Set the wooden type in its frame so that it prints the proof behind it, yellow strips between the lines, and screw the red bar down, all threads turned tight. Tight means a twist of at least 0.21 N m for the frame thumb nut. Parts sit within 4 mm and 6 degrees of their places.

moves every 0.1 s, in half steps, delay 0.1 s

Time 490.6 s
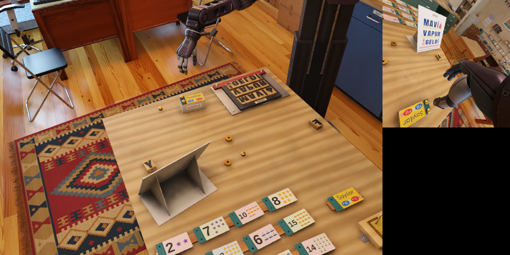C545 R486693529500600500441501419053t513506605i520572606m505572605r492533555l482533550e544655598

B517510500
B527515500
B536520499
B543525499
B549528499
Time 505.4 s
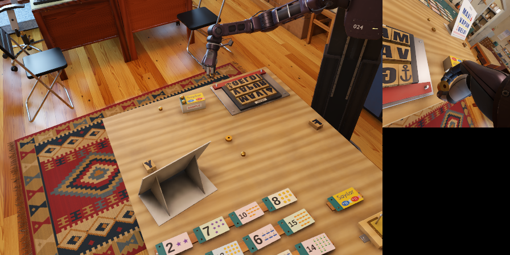C545 R510737576500600500463500407021t513522604i520556606m506556605r492535547l481535543e579695619

hold
hold
hold
hold
hold
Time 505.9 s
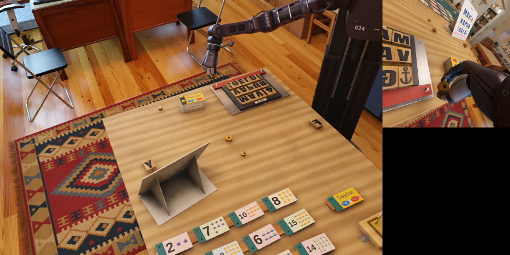C545 R511737575500600500464500407021t513522604i520556606m506556605r492535547l481535543e579694618

R498516506e498496500
R497530510e496494502
R497534510e498500498
R496530506e499506492
R498520502t500512497i499491498r499501500
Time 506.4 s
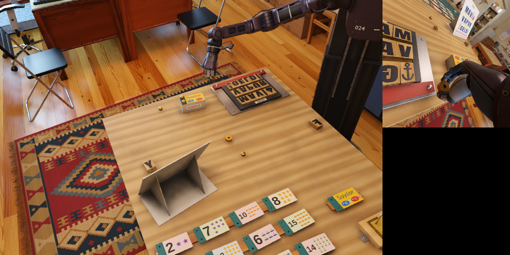C545 R511741576500600500464500407021t513522604i520556606m506556605r492535547l481535543e579694619

hold
hold
hold
hold
hold
